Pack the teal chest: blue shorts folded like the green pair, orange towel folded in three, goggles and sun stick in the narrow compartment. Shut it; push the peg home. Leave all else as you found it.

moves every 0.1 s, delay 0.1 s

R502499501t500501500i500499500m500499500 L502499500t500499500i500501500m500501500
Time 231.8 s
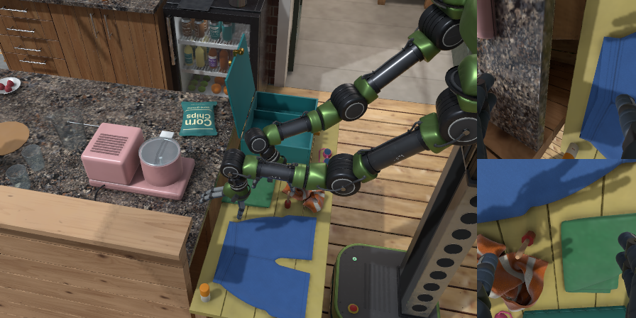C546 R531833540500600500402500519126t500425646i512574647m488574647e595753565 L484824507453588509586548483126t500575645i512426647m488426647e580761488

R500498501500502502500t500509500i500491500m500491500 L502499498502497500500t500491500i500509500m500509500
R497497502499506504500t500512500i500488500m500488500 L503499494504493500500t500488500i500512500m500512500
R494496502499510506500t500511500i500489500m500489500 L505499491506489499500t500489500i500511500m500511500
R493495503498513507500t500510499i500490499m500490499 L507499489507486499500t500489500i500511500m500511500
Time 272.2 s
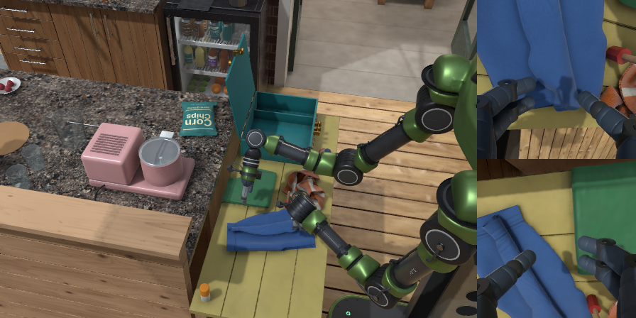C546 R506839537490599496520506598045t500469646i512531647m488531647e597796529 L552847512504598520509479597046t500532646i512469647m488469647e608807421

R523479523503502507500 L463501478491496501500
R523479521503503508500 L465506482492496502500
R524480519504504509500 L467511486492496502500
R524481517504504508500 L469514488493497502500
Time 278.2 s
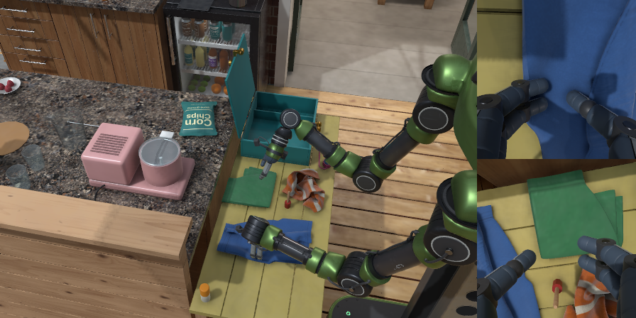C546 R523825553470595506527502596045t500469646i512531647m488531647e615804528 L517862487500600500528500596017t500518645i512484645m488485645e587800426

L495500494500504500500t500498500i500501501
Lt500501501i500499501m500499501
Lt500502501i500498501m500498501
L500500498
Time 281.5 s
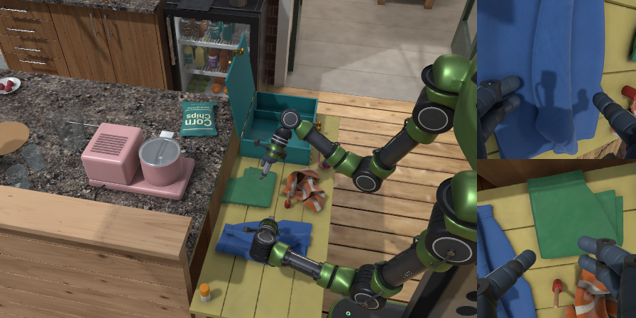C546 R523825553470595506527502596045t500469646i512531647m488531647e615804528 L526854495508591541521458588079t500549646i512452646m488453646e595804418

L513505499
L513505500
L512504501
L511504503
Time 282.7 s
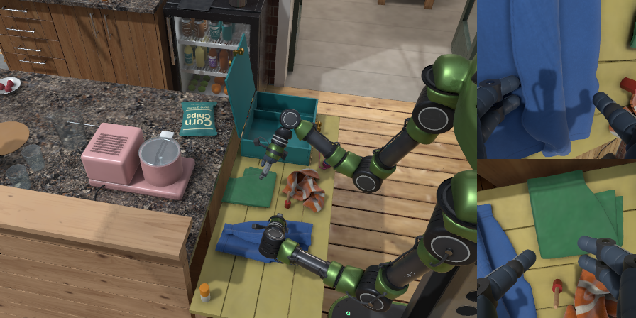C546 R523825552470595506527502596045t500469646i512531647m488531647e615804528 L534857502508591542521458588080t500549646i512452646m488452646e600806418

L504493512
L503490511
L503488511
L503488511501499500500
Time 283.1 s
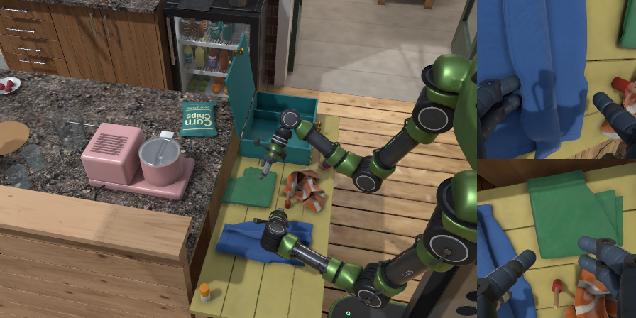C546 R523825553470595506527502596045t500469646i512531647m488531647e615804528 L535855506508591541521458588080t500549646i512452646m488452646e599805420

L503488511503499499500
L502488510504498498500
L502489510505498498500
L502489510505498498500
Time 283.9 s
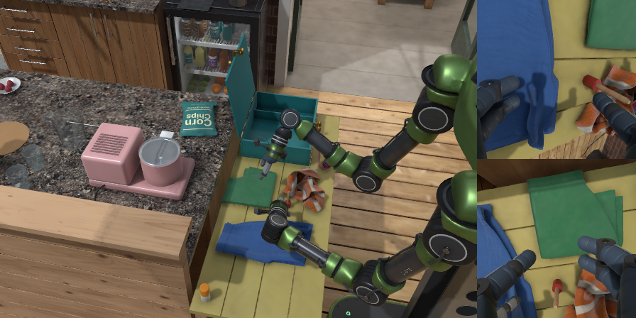C546 R523825553470595506527502596045t500469646i512531647m488531647e615804528 L536848515510587548517451585080t500549646i512452646m488452646e598805422

L503494511501500500500
L503495511
L503496511
L503497511
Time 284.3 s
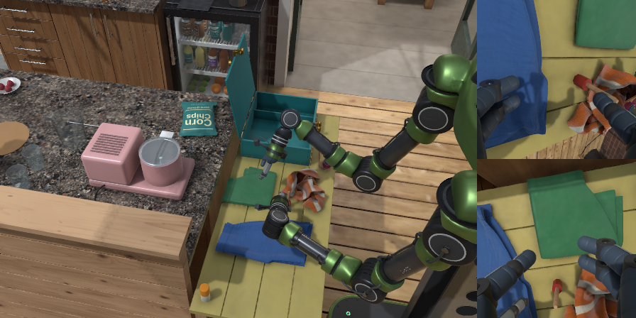C546 R523825553470595506527502596045t500469646i512531647m488531647e615804528 L537846519510587549517450585080t500549646i512452646m488452646e598804424

L503498510
L503498509
L502498506
L502498503
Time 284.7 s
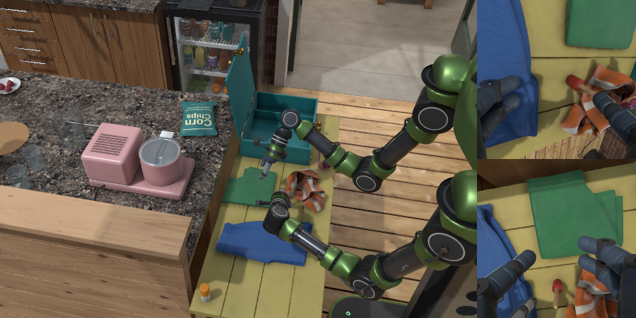C546 R523825553470595506527502596045t500469646i512531647m488531647e615804528 L538846523510587549517450585080t500549646i512452646m488452646e597803426

hold
hold
hold
R501497499 L501497499
R501491499e499491500 L500491499e499491501
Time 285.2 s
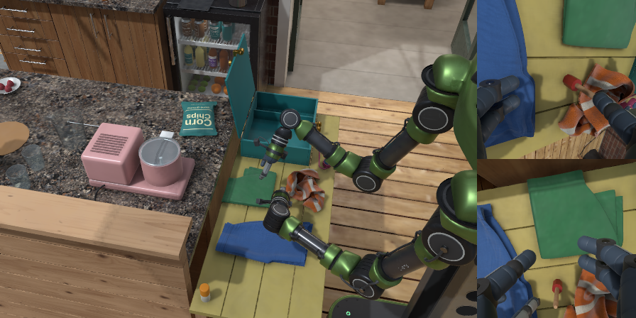C546 R523825553470595506527502596045t500469646i512531647m488531647e615804528 L538845524510587549517450585080t500549646i512452646m488452646e597803426

R501481499e499482500 L500481499e499482501
R501472499e498474501 L500472499e499475501
R501468499e497473501 L501468499e499473501
R501469499e498473501 L502470499e499474501
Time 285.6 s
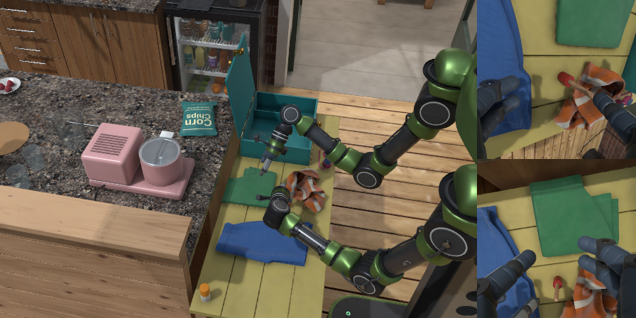C546 R523818553470595506527502596045t500469646i512531647m488531647e615799528 L538839524510586549517450585080t500549646i512452646m488452646e597799426

R501472499e498474501 L501472499e499474501
R501478499e500475500 L501479499e499474501
R501486499e501481499 L501487499e499480501
R501494499
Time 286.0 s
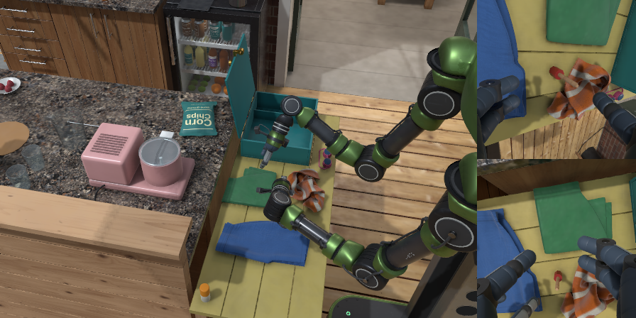C546 R523809553470595506527502596045t500469646i512531647m488531647e615790528 L538830524510587549517450585080t500549646i512452646m488452646e597790426

L501498499
hold
hold
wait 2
L501499498
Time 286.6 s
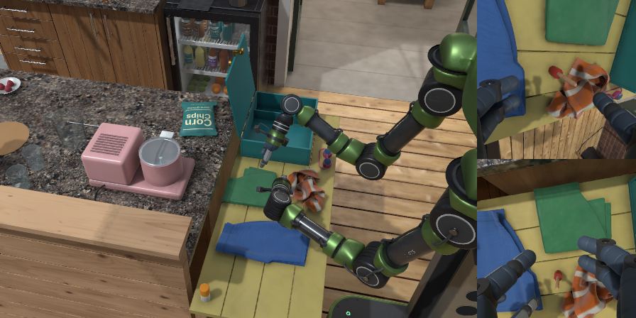C546 R523809553470595506527502596045t500469646i512531647m488531647e615788528 L538829524510587549517450585080t500549646i512452646m488452646e597787426

B500499500
L500499497 B500498500
L500499496 B500497500
L500499496 B500497500
L500499495 B500496500
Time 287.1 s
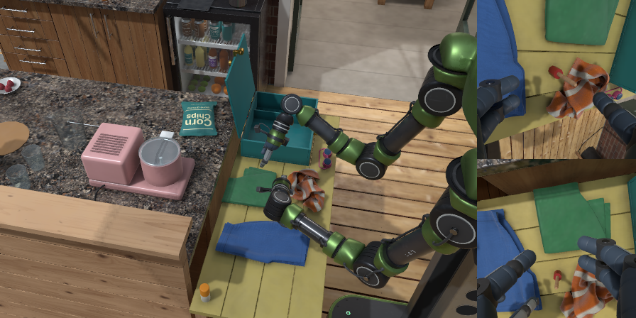C546 R523809553470595506527502596045t500469646i512531647m488531647e616788529 L538829524510586549517450585080t500549646i512452646m488452646e597787427

L500499494 B500495500
L500499492 B500495500
L500499492 B500494500
L499499491 B500493500
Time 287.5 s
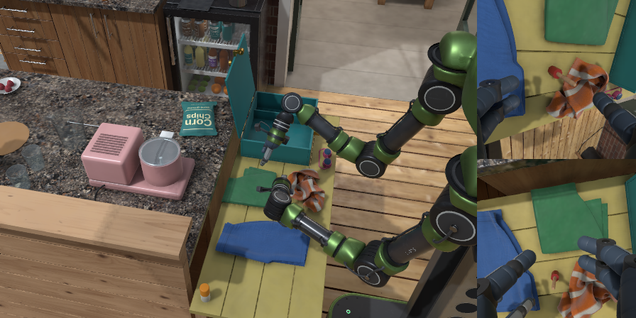C546 R523809555470595506527502596045t500469646i512531647m488531647e616788531 L538829524510586549517450585080t500549646i512452646m488452646e598788428

L499500490 B500493500
L499500490 B500492500
L499499488 B500491500
L498499488 B500491500
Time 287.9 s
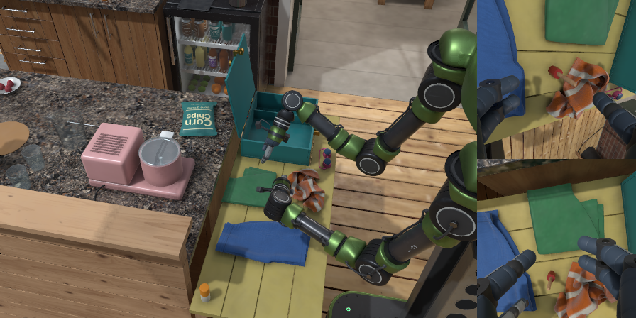C546 R524809558470595506527502596045t500469646i512531647m488531647e617788534 L538829524510586549517450585080t500549646i512452646m488452646e599788429

L498499488 B500490500
L498499486 B500489500
L498499486 B500489500
L498499485 B500489500
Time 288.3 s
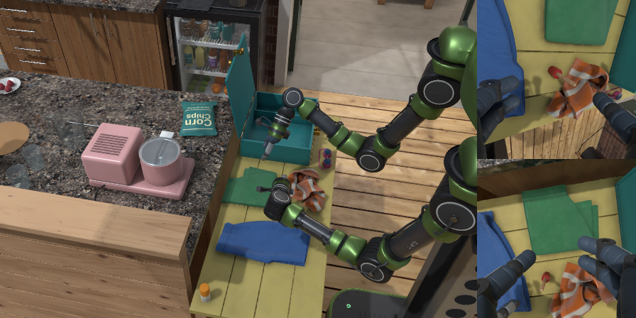C546 R525809562470595506527502596045t500469646i512531647m488531647e617788538 L538829524510586549517450585080t500549646i512452646m488452646e601789432

L498499484 B500488500
L498500484 B500487500
L498500484 B500486500
L497499483 B500486500
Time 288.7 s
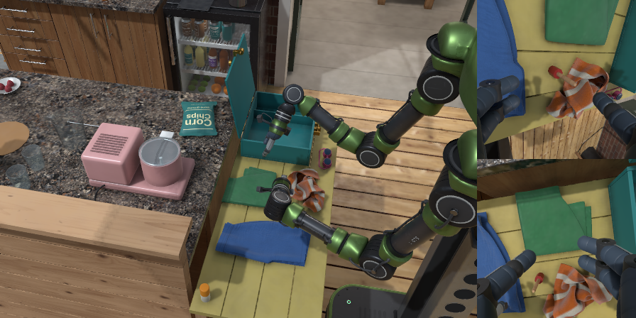C546 R526809567470595506527502596045t500469646i512531647m488531647e618788543 L538829524510586549517450585080t500549646i512452646m488452646e603789434

L497499482 B500486500
L497499481 B500486500
L497500481 B500485500
L497499481 B500484500
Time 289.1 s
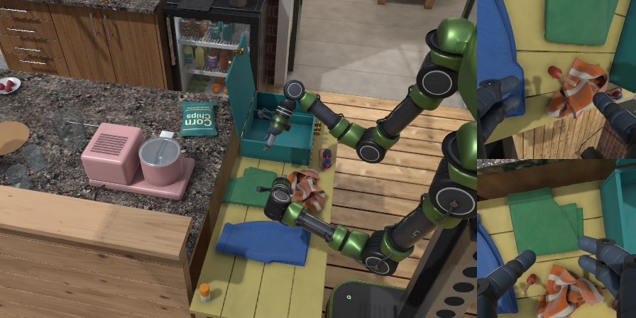C546 R527809573470595506527502596045t500469646i512531647m488531647e619788549 L538829524510586549516450585080t500549646i512452646m488452646e605790438

L497499480 B500484500
L497499480 B500484500
L497500479 B500484500
L497500479 B500483500
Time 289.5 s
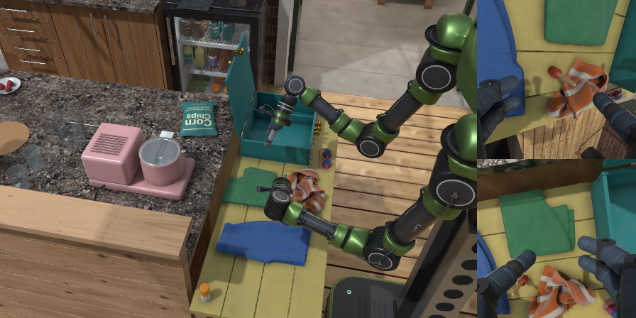C546 R528809580470595506527502596045t500469646i512531647m488531647e621788556 L538829524510586549517450585080t500549646i512452646m488452646e607790443

L496499479 B500483500
L496499479 B500483500
L496499479 B500483500
L497500478 B499482500
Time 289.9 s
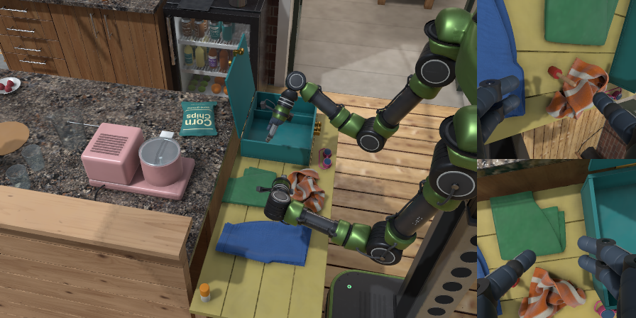C546 R529809587470595506527502596045t500469646i512531647m488531647e622788563 L538829524510586549517450585080t500549646i512452646m488452646e609791448

L497500478 B499482500
L497499478 B500482500
L497499478 B500482500
L496500477 B500482500
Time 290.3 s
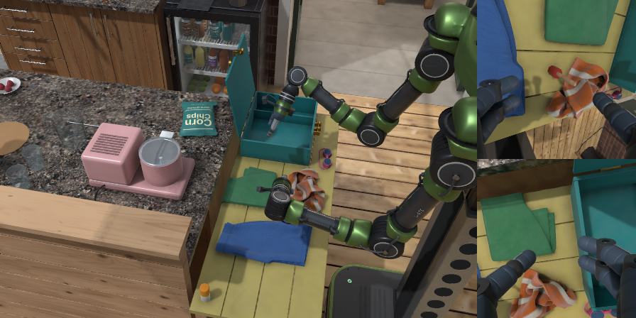C546 R531809595470595506527502596045t500469646i512531647m488531647e624788570 L538829524510586549517450585080t500549646i512452646m488452646e612791453

L496500477 B500482500
L496499478 B500482500
L496499478 B500483500
L497499478 B500483500
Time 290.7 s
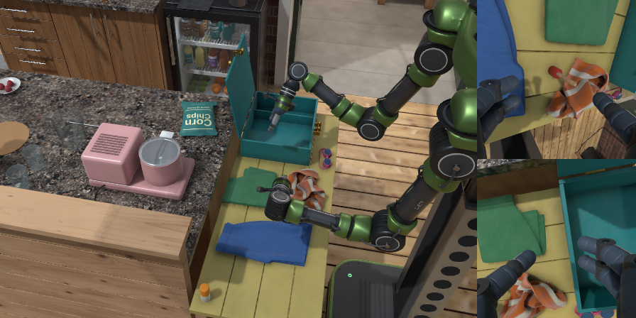C546 R533809602470595506527502596045t500469646i512531647m488531647e625788578 L538829524510586549517450585080t500549646i512452646m488452646e614791459

L497499478 B500483500
L496500478 B500482500
L496500479 B500483500
L496500479 B500483500
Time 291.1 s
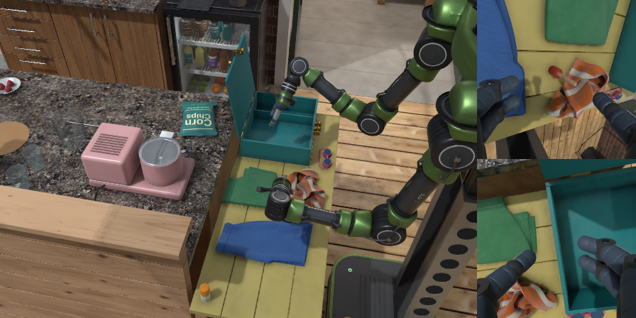C546 R534809609470595506527502596045t500469646i512531647m488531647e627788585 L538829524510586550517450585080t500549646i512452646m488452646e615791465

L497499479 B500483500
L497499479 B500483500
L497499480 B500484500
L497499481 B500484500
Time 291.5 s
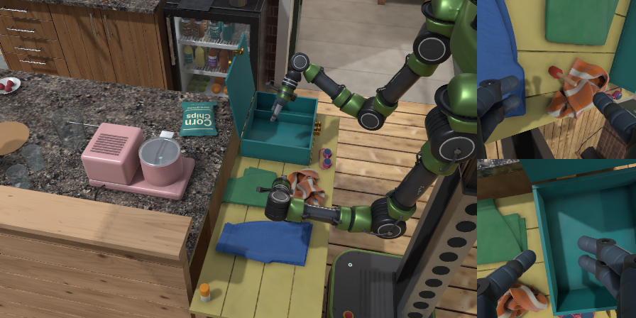C546 R535809617470595506527502596045t500469646i512531647m488531647e628788592 L538829524510586550516450585080t500549646i512452646m488452646e616791471

L497499480 B500485500
L497500481 B500485500
L497500481 B500485500
L497500482 B500485500
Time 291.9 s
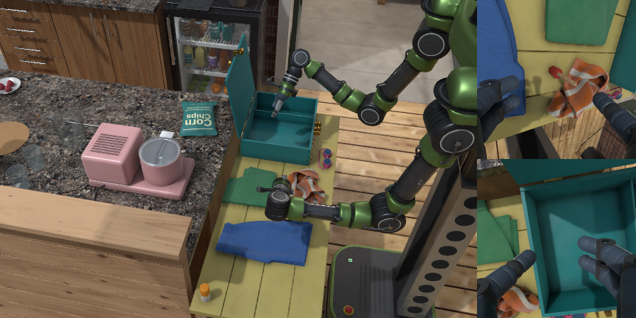C546 R537809623470595506527502596045t500469646i512531647m488531647e629788599 L538829524510586549516450585080t500549646i512452646m488452646e616791476

L497499483 B499486500
L498499484 B499487500
L498499484 B500488500
L498500484 B501488500
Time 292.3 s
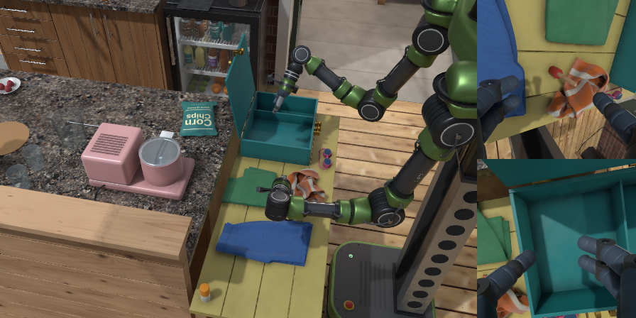C546 R538809629470595506527502596045t500469646i512531647m488531647e631788605 L538829524510586549517450585080t500549646i512452646m488452646e616791481

L497500484 B500488500
L497500486 B500489500
L498499487 B500489500
L499499487 B500490500
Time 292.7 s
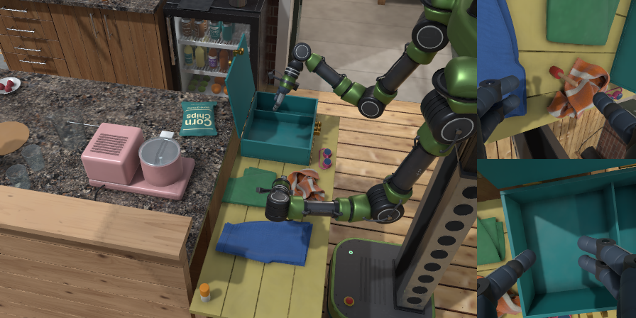C546 R539809634470595506527502596045t500469646i512531647m488531647e632788610 L538829523510586549516450585080t500549646i512452646m488452646e616791485

L499499488 B500491500
L499499489 B500491500
L499500489 B500492500
L499500490 B500493500
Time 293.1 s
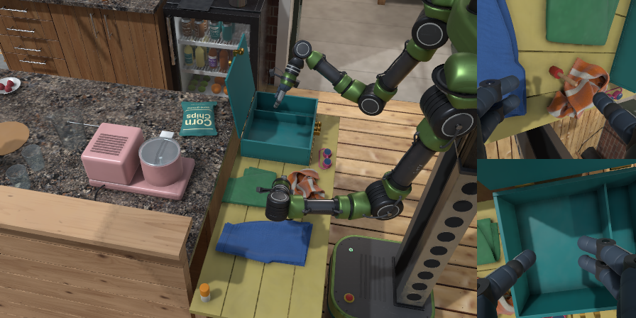C546 R540809638470595506527502596045t500469646i512531647m488531647e632788614 L538829523510586549517450585080t500549646i512452646m488452646e616790488

L499499491 B500493500
L499499492 B500493500
L500499493 B500495500
L500499494 B500496500
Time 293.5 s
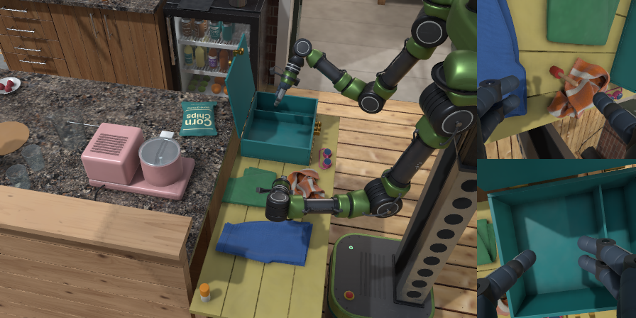C546 R540809641470595506527502596045t500469646i512531647m488531647e633788617 L538829523510586549516450585080t500549646i512452646m488452646e616790490

L500499494 B500496500
L500500495 B500497500
L500500497 B500498500
B500498500
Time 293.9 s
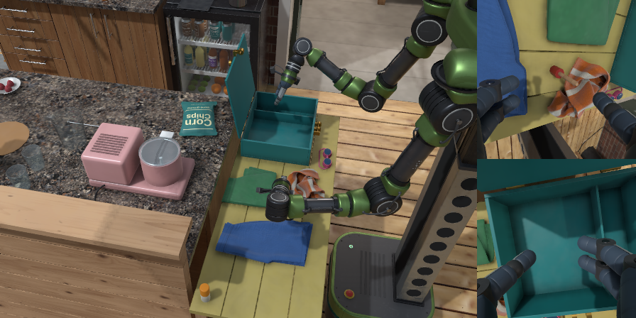C546 R541809643470595506527502596045t500469646i512531647m488531647e633788618 L538829523510586549517450585080t500549646i512452646m488452646e615790491

L501499498
L501499499
hold
hold
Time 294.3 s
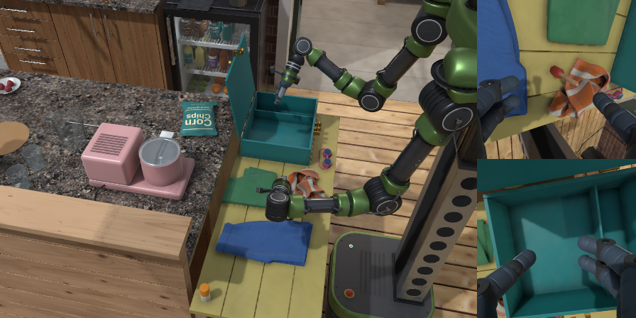C546 R541809643470595506527502596045t500469646i512531647m488531647e633788619 L538829523510586549517450585080t500549646i512452646m488452646e615790492

L494500495498495499500t500493500i500507500m500507500
L486501491495490497500t500488500i500513500m500513500
L480502488493486496500t500488500i500513500m500513500
L477503487493485496500t500488500i500512500m500512500
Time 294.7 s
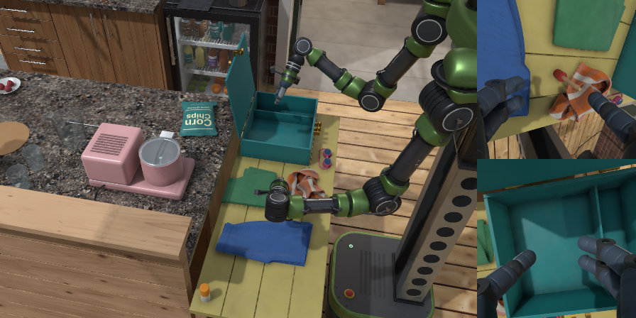C546 R541809643470595506527502596045t500469646i512531647m488531647e633788619 L535829521508588547510452587064t500541646i512460646m488460646e615790491

L476504487492483495500t500492500
L475504486492482495500t500492499i500506500m500506500
L474505486491481495500t500497500i500502500m500502500
L474506487491481495500t500497499i500502500m500502500
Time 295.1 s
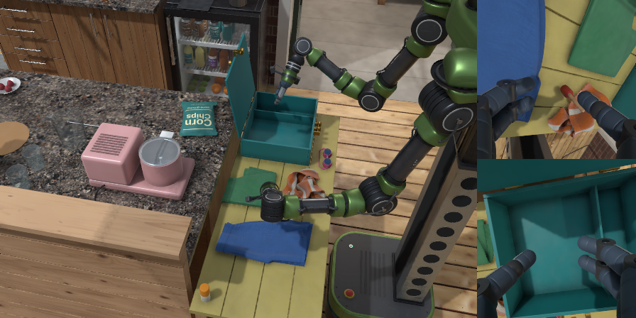C546 R541809643470595506527502596045t500469646i512531647m488531647e633788619 L526831516505591540489461591044t500531645i512469646m488469646e611789491

L474507487490481495500t500486497i500510498m500510498
L473508488490480495500t500498500i500503500m500503500
L474509488490479495500t500494499i500505499m500505499
L474509489490479495500t500505502i500498501m500498501
